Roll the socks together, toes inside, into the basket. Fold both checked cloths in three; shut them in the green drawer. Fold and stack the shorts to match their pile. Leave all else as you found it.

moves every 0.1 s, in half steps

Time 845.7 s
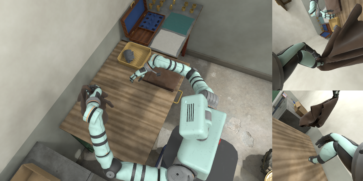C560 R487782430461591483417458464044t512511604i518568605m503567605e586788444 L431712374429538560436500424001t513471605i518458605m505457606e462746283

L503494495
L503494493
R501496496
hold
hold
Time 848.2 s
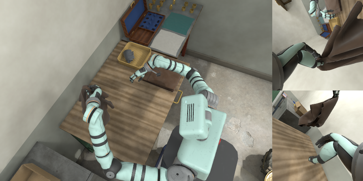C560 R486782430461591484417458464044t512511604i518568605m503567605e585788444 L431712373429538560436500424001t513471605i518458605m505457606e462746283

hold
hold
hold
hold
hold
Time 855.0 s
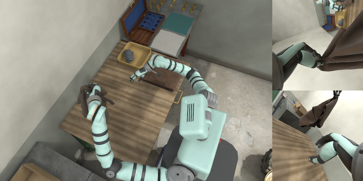C560 R486782430461591484417458464044t512511604i518568605m503567605e585788444 L430712374426546548453516413001t513471605i518458605m505457606e462745284

L496494501508478482500
L496492501509478484500
L498492502508478482500
L498492502508480482500
L498494500508480482500
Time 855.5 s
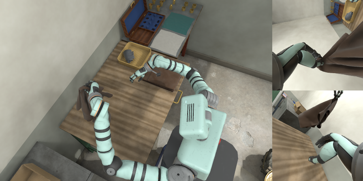C560 R486782430461591484417458464044t512511604i518568605m503567605e585788444 L428711375426556537476530408001t513471605i518458605m505456606e463742286

L498494498508478482500m499514492
L496492499508478482500
L496492501508478482500
L498494500508478482500
L498494500508478482500
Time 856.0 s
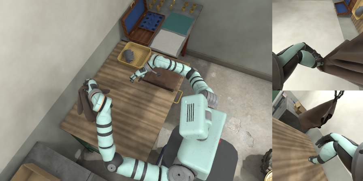C560 R486782430461591484417458464044t512511604i518568605m503567605e585788444 L427711376430567526503539408001t513470605i518458605m504456607e464739289

L498494498509478484500
L498494498509478484500
L498494500509478484500
L498494500512478489500
L500494498517478494500
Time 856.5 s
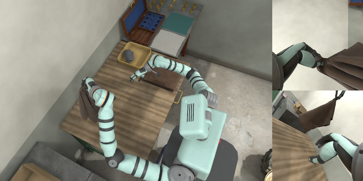C560 R487782430461591484417458464044t512511604i518568605m503567605e585788444 L425711377435574520527546416000t513470605i518458605m504456607e466736293

L500496498520478498500
L498498498520478498500
L498498498520478496500
L500496500518478496500
L500496500518476498500
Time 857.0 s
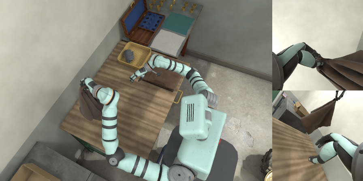C560 R486782430461591484417458464044t512511604i518568605m503567605e585788444 L424711377433572519546559434000t512470605i518458605m504456607e466739295

L500496500518476498500
L500498500518478498500
L500498498520476498500
L500498498520476496500
L500498500518478496500
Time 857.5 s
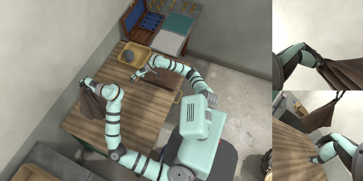C560 R486782430461591484417458464044t512511604i518568605m503567605e585788444 L423711378432571517560568457000t512470605i518459605m504456607e468741301

L502498500518478498500
L502498500518476498500
L500498500518478496500
L502498500516480497500
L502498498514484499500
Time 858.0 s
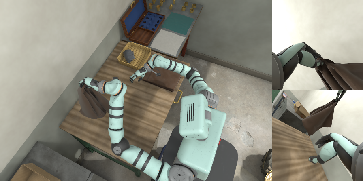C560 R486782430461591484417458464044t512511604i518568605m503567605e585788444 L423712379431571514568571482000t512470605i518459605m504456607e471742308

L502496498510488500500
hold
hold
hold
hold
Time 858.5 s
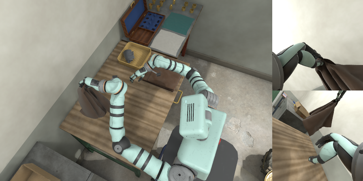C560 R486782430461591484417458464044t512511604i518568605m503567605e585788444 L423712379430570514569571486000t511470605i518459605m504456607e472742309

hold
hold
hold
L501496494
hold
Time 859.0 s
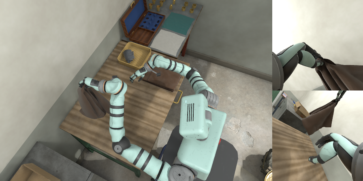C560 R487782430461591483417458464044t512511604i518568605m503567605e585788444 L423712379430570514569571486000t511470605i518459605m504456607e472742309

hold
hold
hold
hold
hold
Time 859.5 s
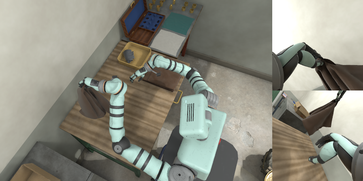C560 R486782430461591483417458464044t512511604i518568605m503567605e585788444 L423712379430570514569571486000t511470605i518459605m504456607e472742309

hold
hold
hold
hold
hold
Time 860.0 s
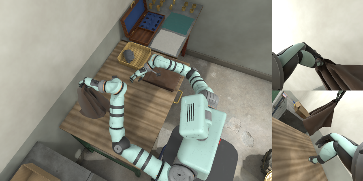C560 R486782430461591484417458464044t512511604i518568605m503567605e585788444 L423712379430570514569571486000t511470605i518459605m504456607e472742309

hold
R501498485500504500500 L504494497500498500500
R501498473500508502500 L504492497500496500500
R500498461500512502500 L504492497500494500500
R498500449498516502500 L504490497502492500500
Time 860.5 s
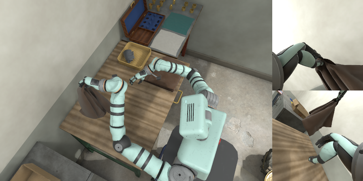C560 R486783424459590486415457470044t512511604i518568605m503567605e586789444 L423711379430570511569571489000t511470605i518459605m504456607e473741311

R496502444499518504500e492522489 L504490499502490500500
R495502440499518504500e483524485 L504490499500490500500
R493502438498520502500e476522485 L502490500500490500500
R491500439500520502500e470522484 L502490500500490500500
R489502439501520504500 L504490499500490502500
